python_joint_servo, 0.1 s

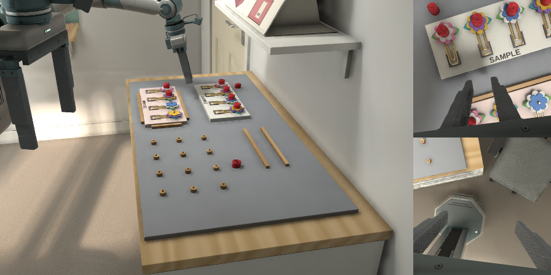R joints 119 46 -83 129 -56 98 -93, 397 -194 311, 0 0 -100, 0 -100 0, 128. L joints 48 97 -53 104 89 -72 20, 460 662 88, 22 3 -98, 19 -98 1, 35. Torso joints 691. Base. Camera 753 -792 616, -14 88 -46, 99 15 -1
right.servo_j([2.077, 0.802, -1.445, 2.254, -0.984, 1.711, -1.624])
right.gripper.move(0.128)
left.servo_j([0.832, 1.688, -0.929, 1.808, 1.557, -1.248, 0.354])
left.gripper.move(0.035)
torso.move(0.691)
base.move(0.000, 0.000, 0.000)

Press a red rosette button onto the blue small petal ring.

right.servo_j([2.077, 0.803, -1.445, 2.255, -0.984, 1.711, -1.624])
left.servo_j([0.853, 1.583, -0.887, 1.581, 1.559, -1.232, 0.072])
left.gripper.move(0.039)
